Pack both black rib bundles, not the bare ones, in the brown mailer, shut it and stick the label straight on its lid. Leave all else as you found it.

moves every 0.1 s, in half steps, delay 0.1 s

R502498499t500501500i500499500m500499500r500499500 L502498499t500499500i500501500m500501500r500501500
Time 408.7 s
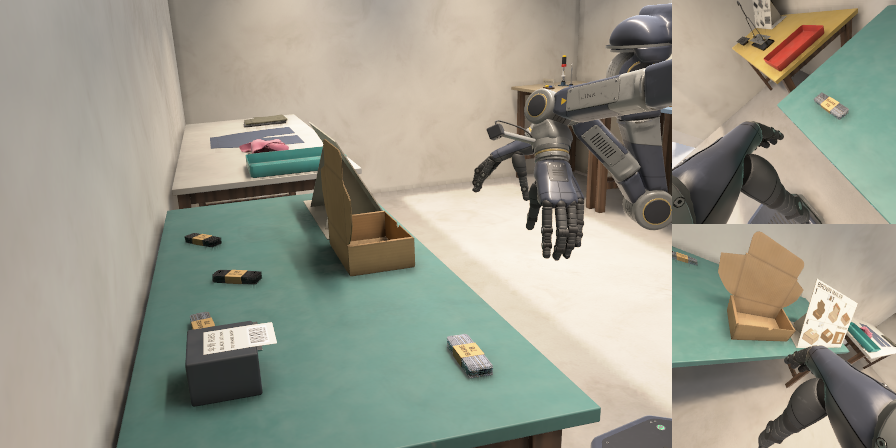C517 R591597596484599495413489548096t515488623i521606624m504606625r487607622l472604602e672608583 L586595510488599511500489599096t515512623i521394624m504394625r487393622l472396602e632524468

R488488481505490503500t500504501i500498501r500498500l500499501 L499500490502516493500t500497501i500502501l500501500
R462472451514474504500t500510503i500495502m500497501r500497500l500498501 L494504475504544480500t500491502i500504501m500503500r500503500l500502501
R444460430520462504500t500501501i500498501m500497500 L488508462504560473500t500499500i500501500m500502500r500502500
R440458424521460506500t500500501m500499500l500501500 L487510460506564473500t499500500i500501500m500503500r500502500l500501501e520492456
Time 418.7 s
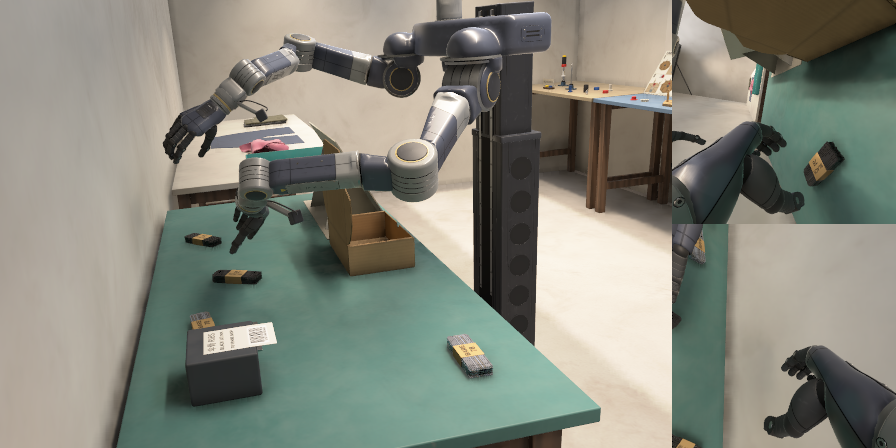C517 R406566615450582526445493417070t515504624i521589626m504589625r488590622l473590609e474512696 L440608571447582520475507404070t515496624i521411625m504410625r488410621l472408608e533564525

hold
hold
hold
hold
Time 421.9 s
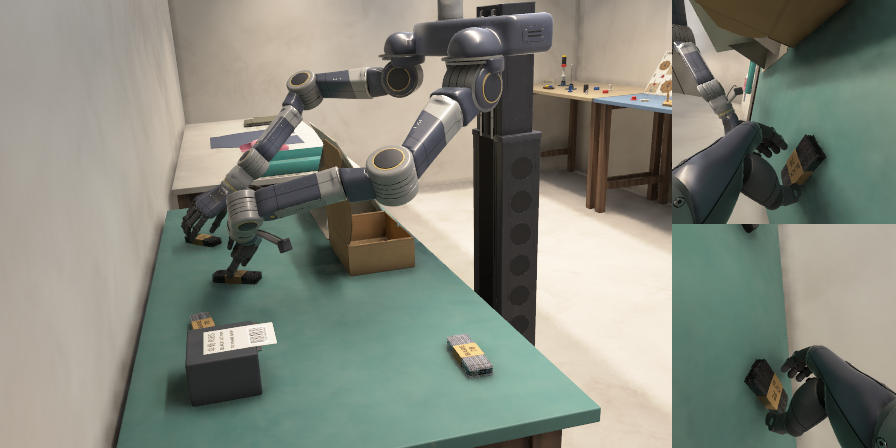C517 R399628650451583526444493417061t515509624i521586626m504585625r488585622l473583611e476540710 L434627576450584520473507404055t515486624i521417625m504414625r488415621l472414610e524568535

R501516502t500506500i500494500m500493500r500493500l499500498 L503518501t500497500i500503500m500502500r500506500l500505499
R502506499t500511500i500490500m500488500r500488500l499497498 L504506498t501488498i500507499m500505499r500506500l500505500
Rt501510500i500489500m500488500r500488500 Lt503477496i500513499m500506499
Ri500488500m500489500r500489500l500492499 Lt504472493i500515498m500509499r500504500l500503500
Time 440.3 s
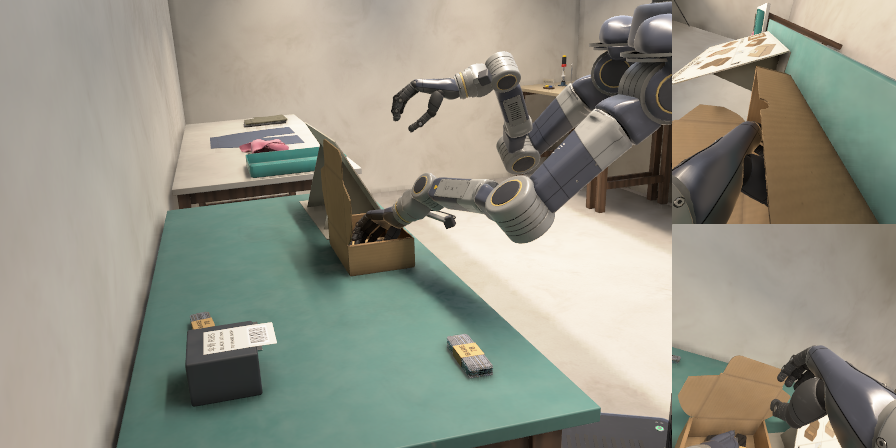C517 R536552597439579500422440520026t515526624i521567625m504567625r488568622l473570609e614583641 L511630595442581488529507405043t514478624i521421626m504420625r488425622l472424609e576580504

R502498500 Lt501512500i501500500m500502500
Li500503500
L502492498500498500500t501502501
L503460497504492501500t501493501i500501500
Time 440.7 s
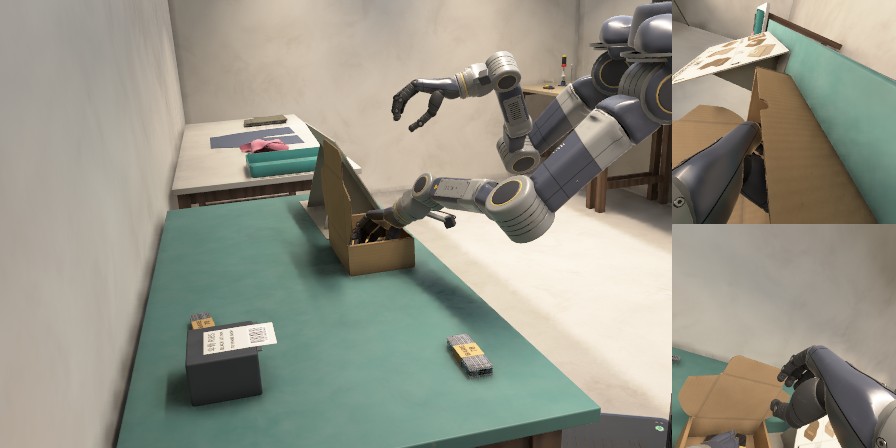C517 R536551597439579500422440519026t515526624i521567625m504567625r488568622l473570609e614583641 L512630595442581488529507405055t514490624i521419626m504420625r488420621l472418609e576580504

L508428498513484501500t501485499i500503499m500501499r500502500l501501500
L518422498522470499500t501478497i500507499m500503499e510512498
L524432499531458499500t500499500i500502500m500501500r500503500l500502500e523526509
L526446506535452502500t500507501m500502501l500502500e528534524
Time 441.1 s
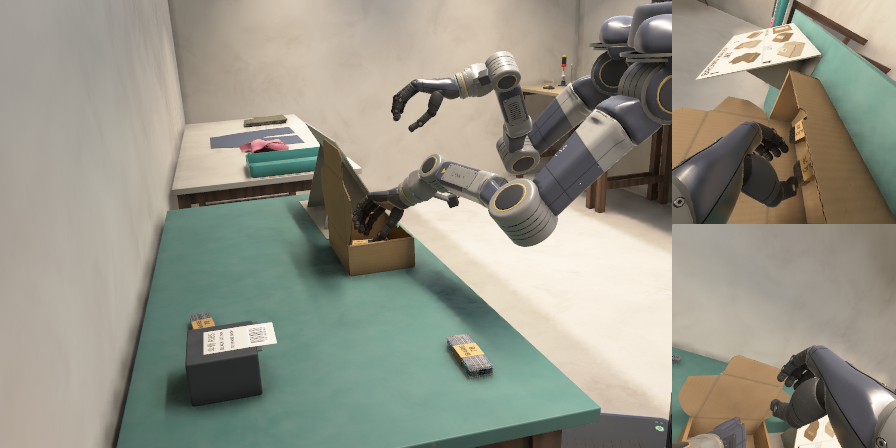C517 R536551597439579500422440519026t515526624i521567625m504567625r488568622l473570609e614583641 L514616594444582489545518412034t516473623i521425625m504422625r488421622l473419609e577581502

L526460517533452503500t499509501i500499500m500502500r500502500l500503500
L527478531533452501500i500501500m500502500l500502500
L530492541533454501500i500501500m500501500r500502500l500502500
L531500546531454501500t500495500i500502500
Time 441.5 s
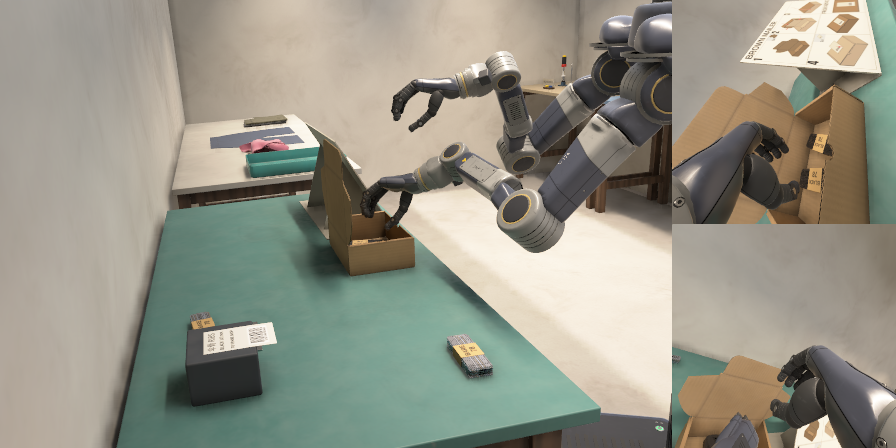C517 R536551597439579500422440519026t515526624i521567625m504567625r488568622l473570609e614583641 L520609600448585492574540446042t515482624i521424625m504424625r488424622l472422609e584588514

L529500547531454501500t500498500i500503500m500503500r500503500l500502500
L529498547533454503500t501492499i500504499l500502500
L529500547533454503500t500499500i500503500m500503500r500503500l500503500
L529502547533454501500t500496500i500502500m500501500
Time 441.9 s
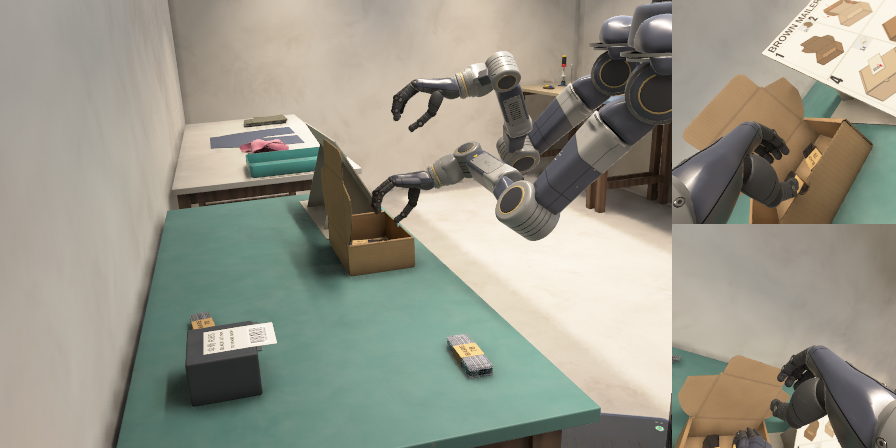C517 R536551597439579500422440519026t515526624i521567625m504567625r488568622l473570609e614583641 L526609610450586494585548480034t515476624i521428625m504427625r488426622l472424609e586588527

L526504543531458499500t501490498i500505499m500503499r500503500l500503500
L515522531526468496500t500499500i500501500m500501500
L504540518519478492500t500493499i500504500m500503500r500503500l500504500
L495550503510488488500t499504502i500501501m500503501
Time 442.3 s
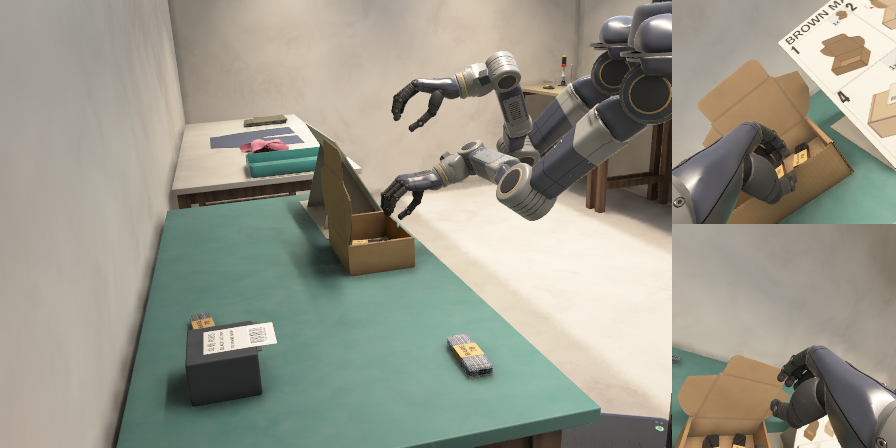C517 R537551597439579500422440520026t515526624i521567625m504567625r488568622l473570609e614583641 L530613618452588499587547515027t516471623i521431625m504429625r488429622l472427609e591583544

L489546498504498489500t500496500i500502500m500501500e497492507
L493526495503500493500t501487496i500507498m500504498
L499506496502500498500t500503500i501500500m500501500
Li500498501
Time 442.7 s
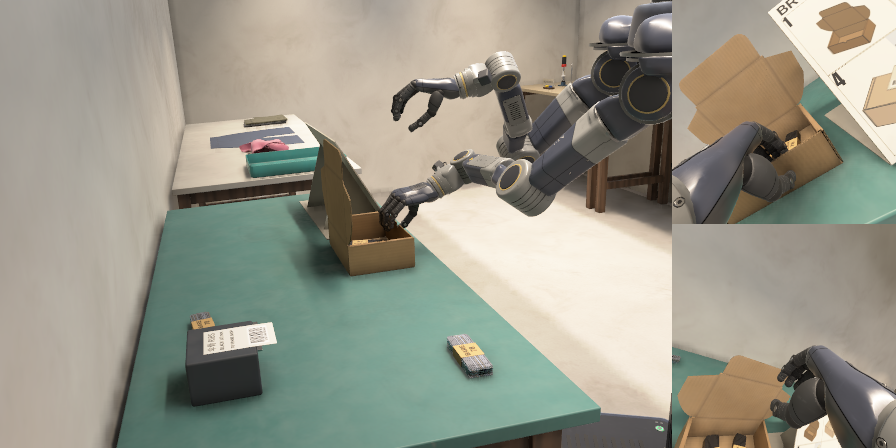C517 R536551597439579500422440519026t515526624i521567625m504567625r488568622l473570609e614583641 L528621619459591500589541519015t516464622i521436624m504432624r488431621l472430609e591582546

hold
hold
hold
R499500496 L500498498
R499502496 L499498496
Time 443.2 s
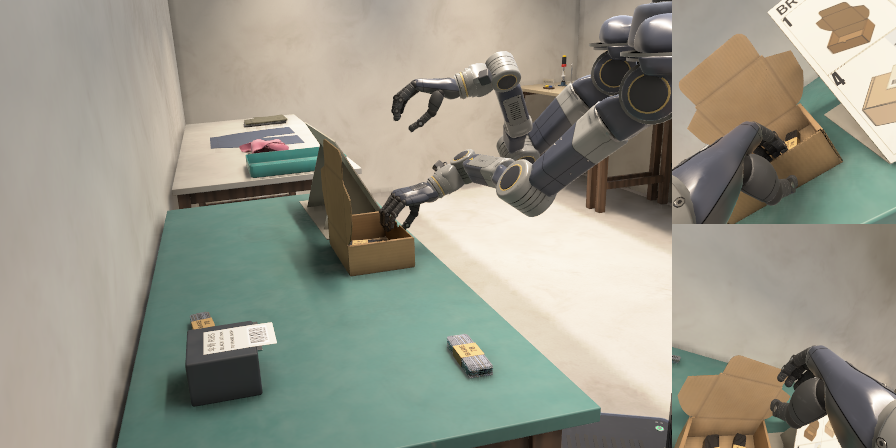C517 R537551597439579499422440519026t515526624i521567625m504567625r488568622l473570609e614583641 L529621618459591500589541519027t515474624i521432626m504432625r488431621l472430609e591582546

hold
L502498498
hold
Li500501500m500501500l500501500
R502498498 Lt500496500i500506500m500505500r500505500l500505500
Ll500505500
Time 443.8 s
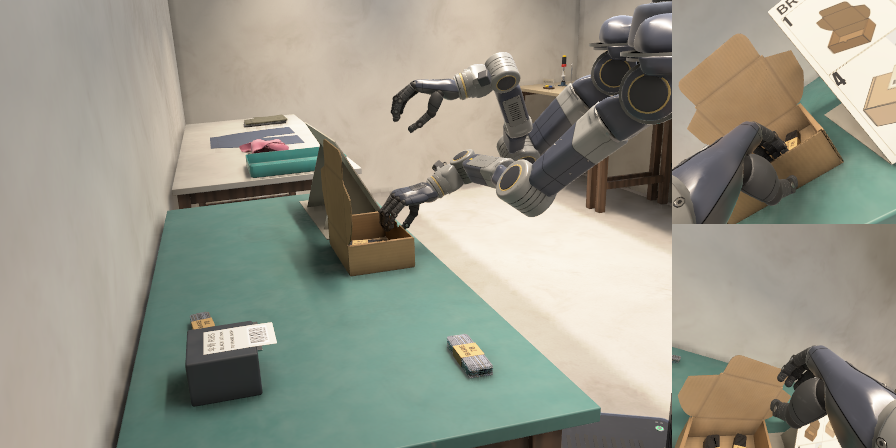C517 R536552597439579500422440519026t515526624i521567625m504567625r488568622l473570609e614583641 L528621618459591500589541519027t515474624i521433626m504432625r488431621l472430609e591582546

Lt500496500i500506500m500505500r500505500l500506500
Lt500497500i500506500m500505500r500505500l500506500
Lt500497500i500506500m500505500r500505500l500506500
Lt500497501i500506500m500505500r500505500l500506500
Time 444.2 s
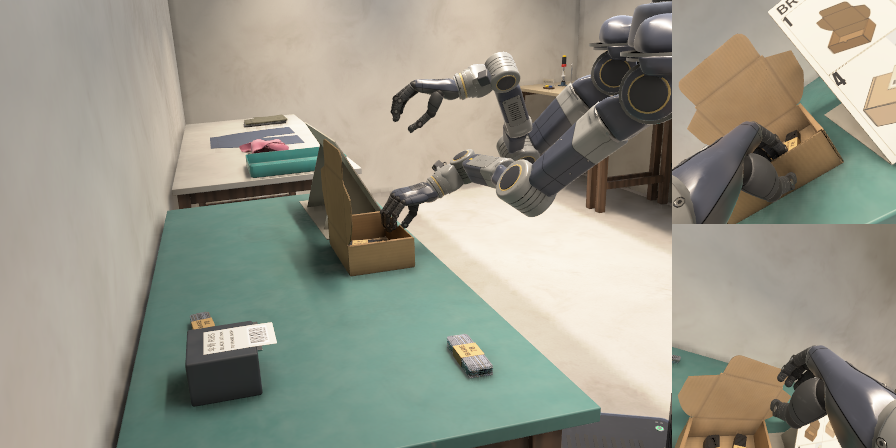C517 R536552597439579499422440519026t515526624i521567625m504567625r488568622l473570609e614583641 L528621618459591500589541519015t515470624i521441626m504439625r488438622l472438609e591582546

Lt500496501i500506500m500505500r500505500l500506500
Lt500496500i500506500m500505500r500505500l501506500
Lt500493500m500505500r500505500
Lt500493499i500503499m500505500r500505500l501500499
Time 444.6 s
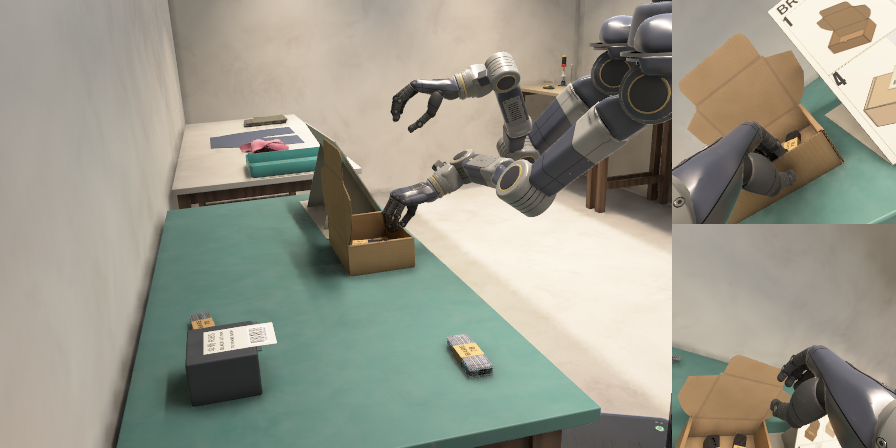C517 R536552597439579500422440519026t515526624i521567625m504567625r488568622l473570609e614583641 L528621618459591500589541519005t515466625i521446627m504445626r488444622l472445610e591582546

R495498497 L509500486500506500500t500492497i500507497m500501499r500508500l500501499
R486498493 L519500467500512500500t501483493i499512495m500502498
R479498488 L524500452500516500500t503474489i499515494m500503497
R477498487 L525500447500516500500t503472489i499512495r500503498
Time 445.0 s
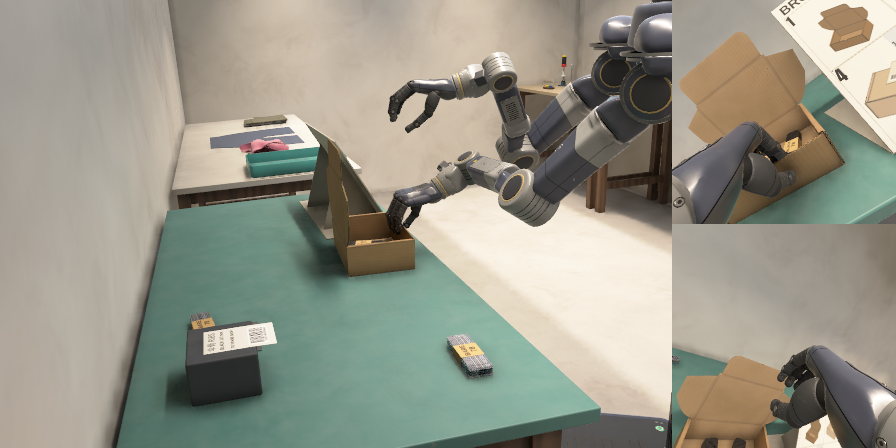C517 R534552596439579499422440519026t515526624i521567625m504567625r488568622l473570609e613583640 L531621614459591503591540513002t515466625i521450626m504449624r488451622l472446609e591586540

R475500487 L525500447498516502500t503473489r501504498
R475500489 L526500449498516502500t503474490i498508496
R477498491 L526498449500518502500i497509496l501501500
R477496491 L526498449500518502500
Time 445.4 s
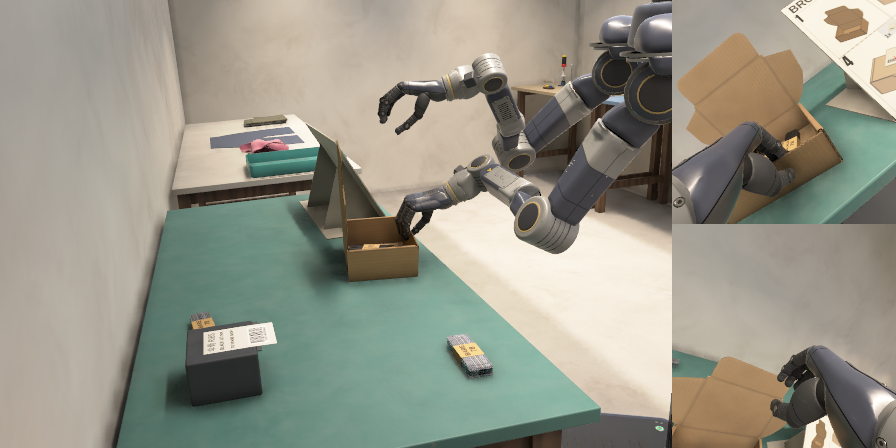C517 R528552594439579500422440519026t515526624i521567625m504567625r488568622l473570609e610581639 L536621604460591507592540502000t516463624i522450625m504449623r488450622l472446609e594595525

R477498491 L526498449500516502500t502477490i498511495m500503498r501505497
R477500491 L524498452500516502500
R477498491 L524498452500516502500
R477498491 L524498450500516500500e571524451
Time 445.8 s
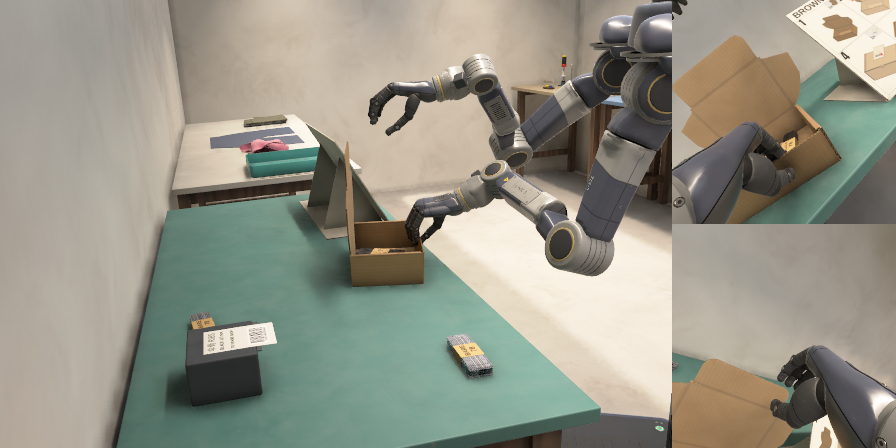C517 R522552592439579500422440519026t515526624i521567625m504567625r488568622l473570609e607578637 L542621592461591513591540488000t515463624i520449625m504449623r488451622l473446609e609604508

R479498488 L522498450500516500500e584522463
R477498491 L522498450500516500500e606522480
R478498493 L516496464502512502500e589514496
R477498491 L509496484t502479492r500504498e541504501
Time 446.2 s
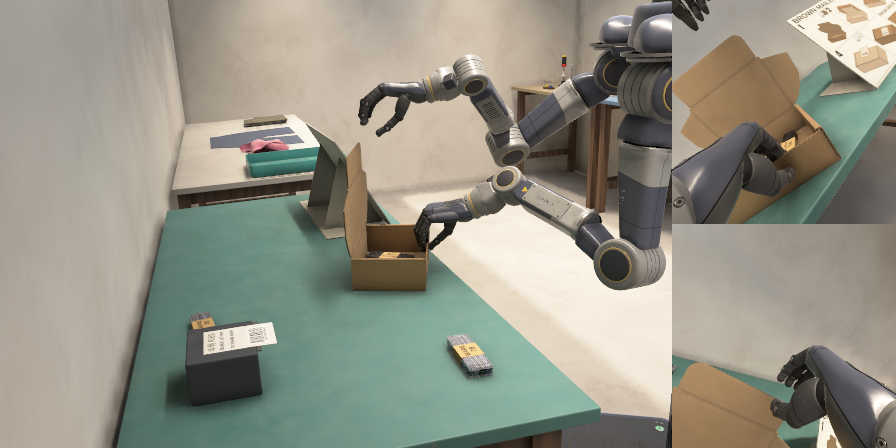C517 R517552590439579500422440519026t515526624i521567625m504567625r488568622l473570609e605577635 L546621582464592518589540478000t515463624i520449625m504449623r488451622l473446609e624608503

R484500493 Lt501490497i500505498m500502499r500502499e506500501
R493500497 Lt501500500i500499500m500499500r500499500
Lt500501500i500498500m500498500r500498500l500498500
Lt500502499i500497500m500497500r500497500l500496500
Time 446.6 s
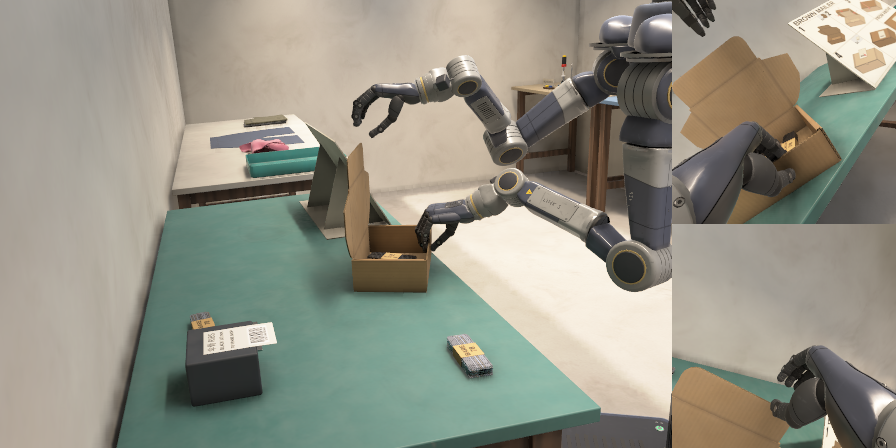C517 R513552589439579500422440519026t515526624i521567625m504567625r488568622l473570609e604575634 L546621582463591519589540477001t516465625i520448625m503448623r488450622l473446609e630608503

Lt500503499i500496500m500496500r501496500l500495500
Lt500508500i500488500m500491501r501489500l498489500
Lt500509501i500486500m500487502r500485500l500490500
Li501489500m500489502r500489500l500491500
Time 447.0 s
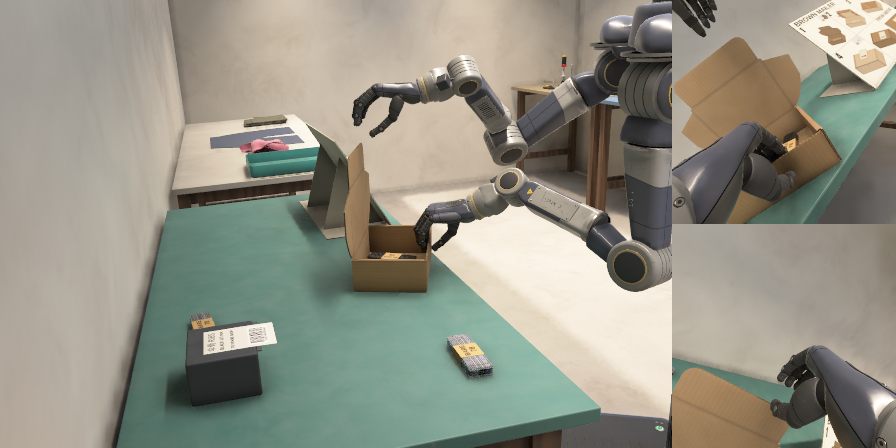C517 R514552589439579500422440519026t515526624i521567625m504567625r488568622l473570609e604575634 L546621582463591519589541478014t515470624i520440625m503441624r488442622l472438609e630608503

Lr499492500l501494500
Lm501497500l500496500
hold
hold
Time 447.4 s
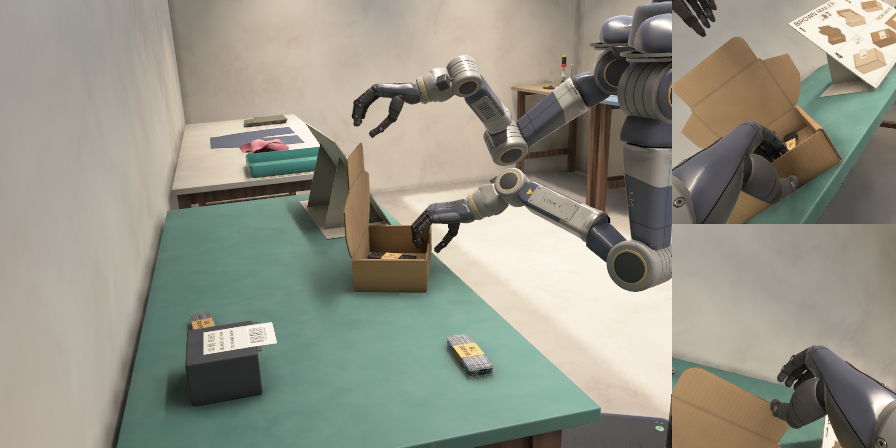C517 R514552589439579500422440519026t515526624i521567625m504567625r488568622l473570609e604575634 L546621582463591519589541478028t515475625i521432625m504432625r487431622l473430609e630608503

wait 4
R502498502
hold
hold
R501500496 L504494499
R489512480500498500500 L516464497t500501500i500498500m500498500r500498500l500498500
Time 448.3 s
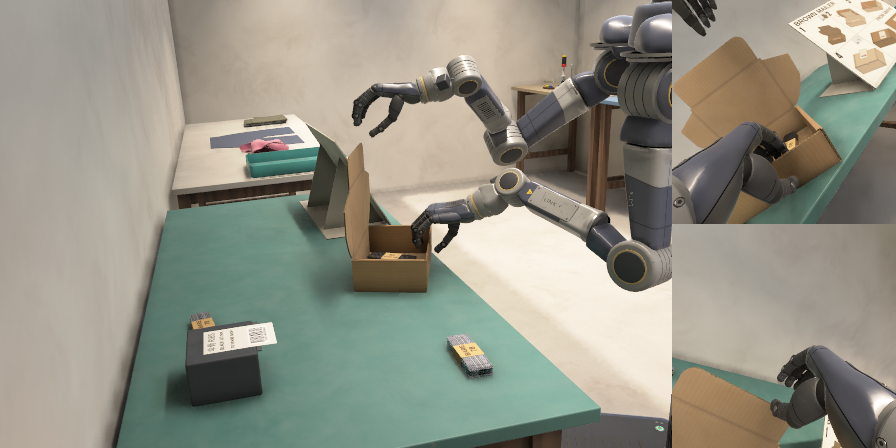C517 R514552589439579500422440519026t515526624i521567625m504567625r488568622l473570609e604575634 L546621582463591519589540478028t515475625i521432625m504432625r487431622l473430609e630608503

R475526461500494500500e493498485 L531434491
R468534450500492500500e492496481 L550428475502500498500
R471532453500492500500t500505500i500496500m500495500r500496500l500496500e491498479 L562432457507502492500
R484530473500492498500i500495500r500495500l500495500e498504490 L547434434514502489500
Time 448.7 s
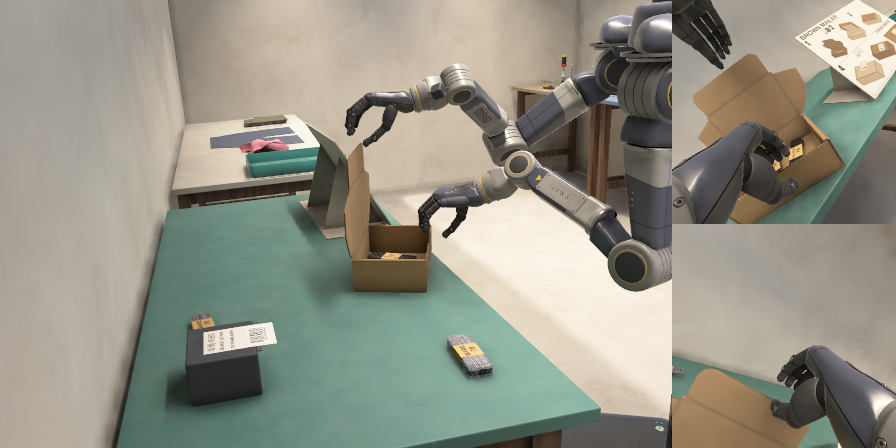C517 R508557582439579497422440517026t515526624i521567625m504567625r488568622l473570609e602575631 L552610579464591519589540478030t515476625i521430625m504430625r487429622l473428609e634608504

R496530493499492494500t500505500i500495500m500494500r500495500l500495500e505506503 L516436416517502484500i500501500m500501500r500501500
R502534502499494494500t500504500i500495500m500494500r500495500l500494500 L475442413520504479500
R508536498499494494500t500504500i500495500m500494500r500495500l500494500 L442448417524504478500t500499500l500501500
R521526495t500504500i500495500m500494500r500495500l500494500 L424454417524504478500
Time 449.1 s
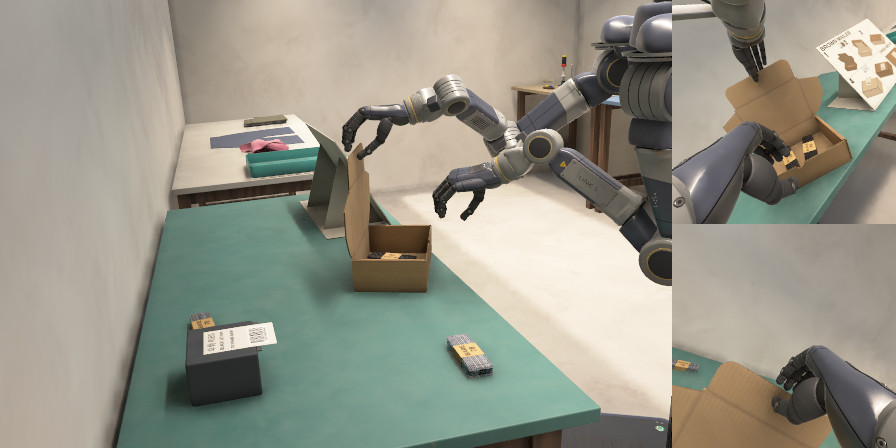C517 R507564579442581494419443513015t515532624i521562625m504561626r488562622l472564610e603576631 L556596564475592531593532481030t515476625i521431625m504431625r487430622l473428609e642608508

R537508492499500496500t500504500i500495500m500494500r500495500l500494500 L419456420524504478500t500498499m500499500r500501500
R541502493t500504500i500495500m500494500r500495500l500494500 L416458425524504478500t500499500i500501500m500501500
R538500494500500500500t500505500i500499500r500495500l500495500 L414460429522504479500i501500500m500499500l500501500
R528504496502500510500t500505500i500501500m500497499r500495500 L409468432522504479500t500495499i500502499m500501500
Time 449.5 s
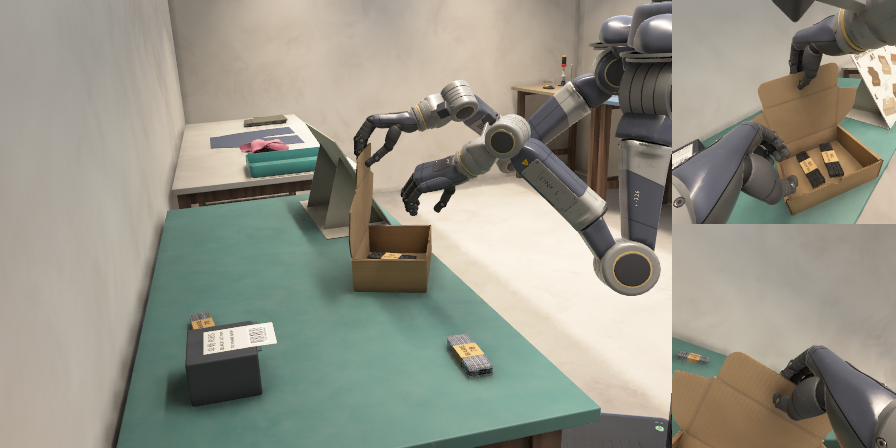C517 R513568577444583492417445512004t515536624i521556626m504553626r488556622l472556610e606580631 L539587547491587548597519482028t515474624i521431625m504430625r487431622l473429609e616604492

R520506498502500520500t500506498i500496499m500497498r500493500 L404476435522504481500t499500500i500501500m500501500r500501500l500501500
R518510500503500530500t502517493i499489497m500494497l501497499 L401490442523502483500
R516514500505500540500t503527486i499484493m501491495r501495498l502496499e557548506 L396504449521502483500t500502500i500498500m500499500l500501500
R515518501506500544500t504529485i499485493m501491495r501494497e562548501 L394518458517502486500i500501500m500501500
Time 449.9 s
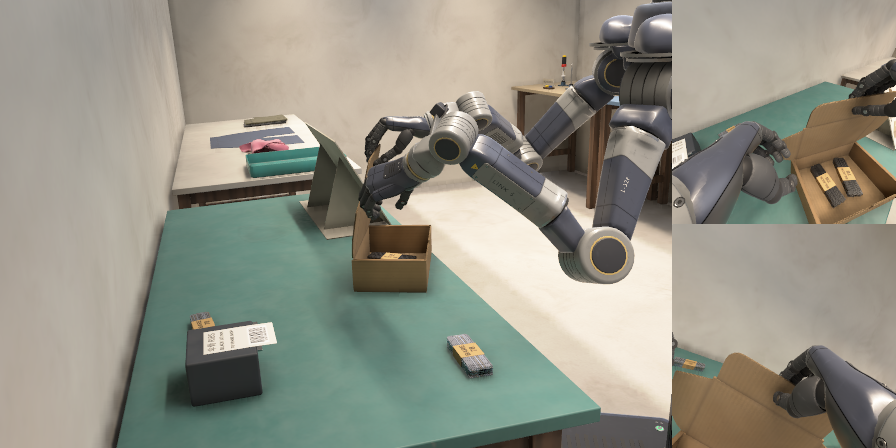C517 R517568576433574494425434511000t515538624i521554625m504552626r487551623l472554610e613587632 L518582533506579562598507481026t515473624i521432625m504432625r487432622l473429609e599594482

R511524502505502542500t503530485i498485493m501491495e564546492 L401528469514500489500i500501500
R506528501506504536500t503529486m500491496 L437522485507500492500
R500534500505504530500t502522491i498489496m500493497r501496498l500497499
R497536503503504524500t501507498i502494498m500497499r500499499l500500499 L500504502
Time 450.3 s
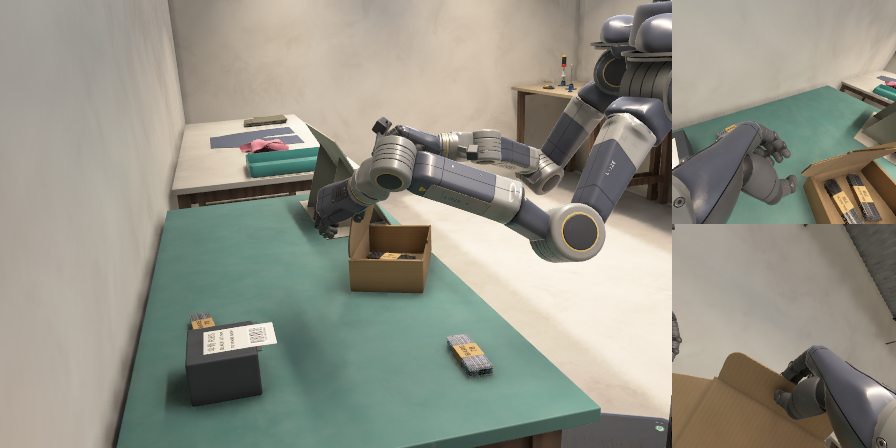C517 R519571576414551498449415507000t515540623i519554625m504551625r487550622l473553610e626596631 L498585526515570570598500480026t515474624i521433625m504432625r487432622l473430609e587583480

R495538503502506516500t501498500i504498499m501500499r500501500l500502500
R495544503t500495501i502499499m501501499r500502500l499503501
R498550502498504500500t499493501i501500499m501501499r500502500l499504501 L498502502500498500500
R504546501497504497500t499494500i501502499m500503499r501504500l500502500
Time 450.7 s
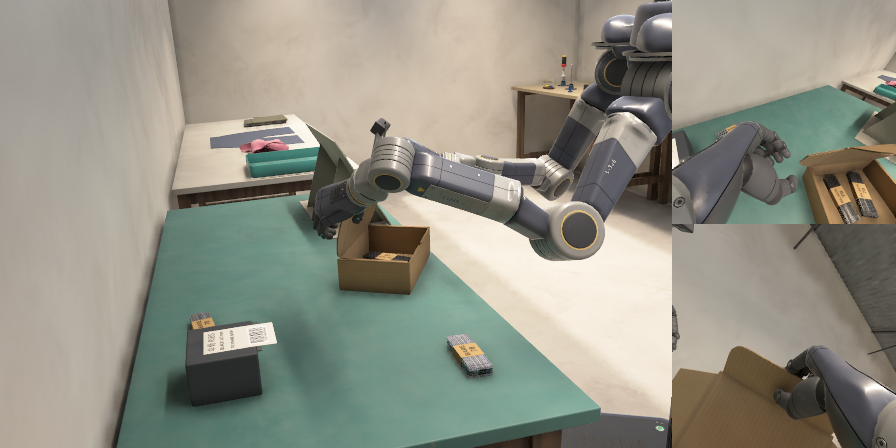C517 R519576576408540501460409506000t517539623i523556626m505553626r487552622l472555610e630599628 L498585526514571569598500480026t515474624i521433625m504433625r487432622l473430609e587583480

R508544500496502491500t499489500i500510500m500512500r501510500l501514499
R506540501497500484500t499486501i499513501m500513500r501514500l501515499
R498542502496500480500t499490501i498511500m499512500r500511499l501514499
R489532505493500479500t500496500r499509499l502510498
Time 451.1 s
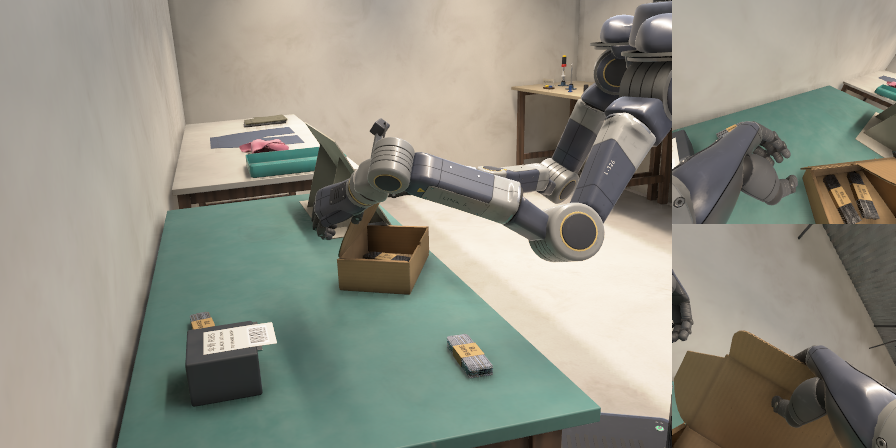C517 R520585576412547503454412508021t515528624i523565625m505563625r488561622l472567610e633601627 L498585526514571569598500481026t515474624i521433625m504433625r487432622l473430609e587584481

R485524505493500479500i499501500l502508498
R488514503494500483500t500501500l501505499
R496502501495500489500l500503499 L503498503
R510470500497498495500l499502500 L500502510
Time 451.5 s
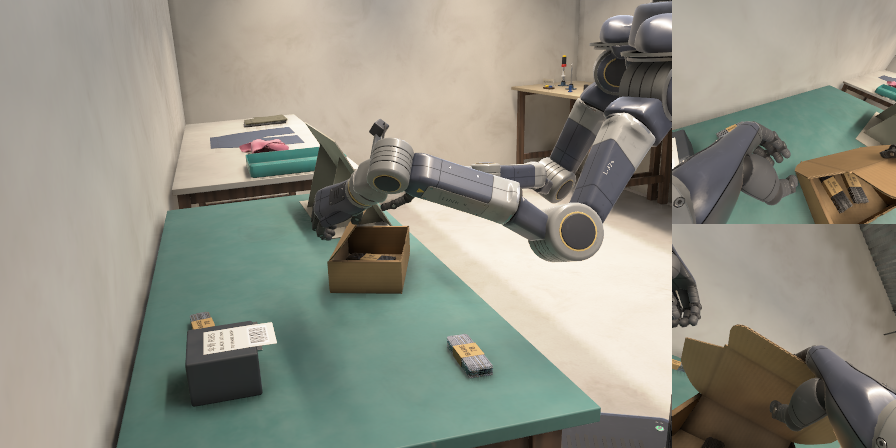C517 R518590576419559501442420511031t515524624i521570625m504570625r487570621l474578608e630600626 L498586526514571569598500481026t515474624i521433625m504433625r487432622l473430609e587584481

R527438502t500499500l501503500 L496504517
R544428521497500495500i500501500l500502500e503498516 L494504520
R553438546495500489500m500501500r500501500l500494501e513500524 L496502519
R546460578487496478500l500494501e526502533 L499500515
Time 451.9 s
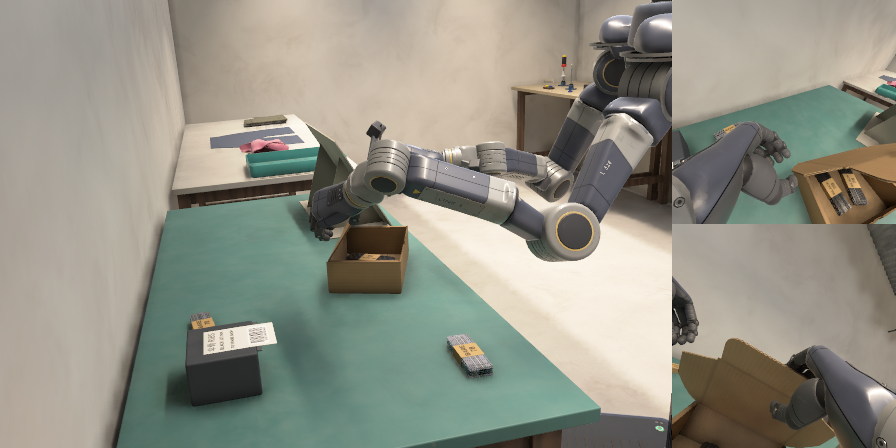C517 R524578579422563499437423513032t515523624i521570626m504570625r487571621l474580608e631600629 L496587529514571569598500481026t515474624i521433625m504433625r487432622l473430609e586584482

R535484601477492470500l499494501e530500544
R520502610470490466500e527490556 L502498502
R509514613465488463500r500499500e518480564
R502520612463486461500m501499500e509470570
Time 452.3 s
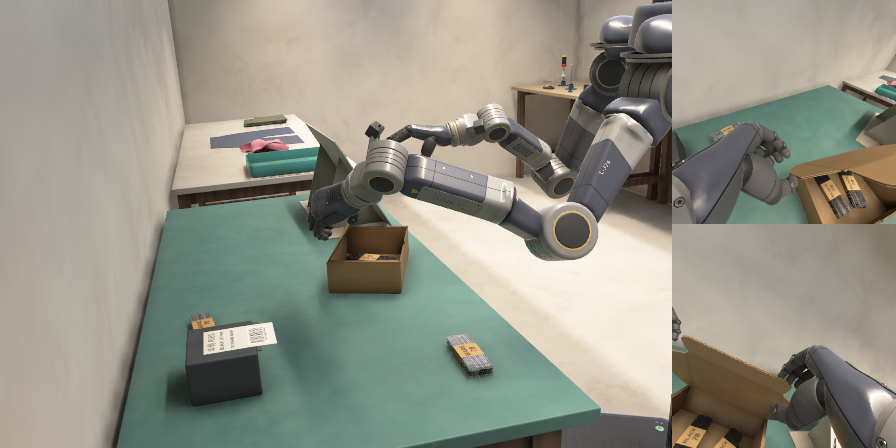C517 R531576597436575486423439519033t515523624i521571626m504572625r487572621l472574609e637599637 L496587530514571569598500481026t515474624i521433625m504433625r487432622l473430609e586584482

R500522611460486460500t500501500i500498499m500499500r500499500l500498500
R481524600460486458500t500503500i500497500r500499500
R455528584460486458500t500500501i500499500
R433528558463486463500t500503500i500499500m500499500r500497500l500498500
